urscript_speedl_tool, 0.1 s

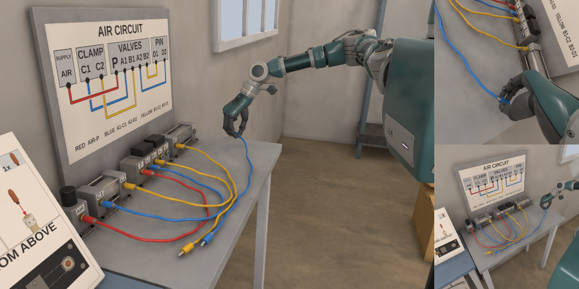R 71 403 1127, 6 99 14, -89 12 -45, 8, tips 15 35 124, 24 58 125, 6 58 125, -10 43 56, -22 42 51. Base. Camera 454, 0 37 93, 100 0 0

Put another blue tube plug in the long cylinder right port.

speedl(in_tool([-0.065, 0.050, -0.002, 0.06, -0.13, -0.72]), a=5)
rq_move(255)
set_thumb([0.000, 0.000, 0.000])
set_index([0.000, 0.000, 0.000])
set_middle([0.000, 0.000, 0.000])
set_ring([0.000, 0.000, 0.000])
set_little([0.000, 0.000, 0.000])
set_base([0.000, 0.000, 0.00])
